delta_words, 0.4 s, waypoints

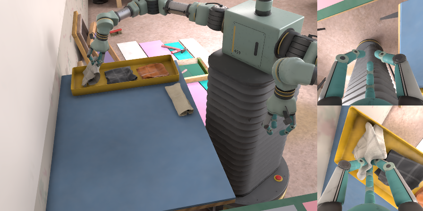R -375 863 1465, -33 94 -5, 93 34 17, 2, tips 0 -13 146, 6 2 147, -8 2 148. L 360 770 811, 0 100 0, -91 0 -42, 27, tips 0 21 146, 18 -11 147, -19 -11 147. Base. Camera 961, -3 62 78, 100 5 0

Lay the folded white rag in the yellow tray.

R right 6 down 1 away 1 tipaway 0 open 8t500515492i477488483m524488483 L near 1 tipaway 0 open 1t500500500i500500500m500500500 B500500500
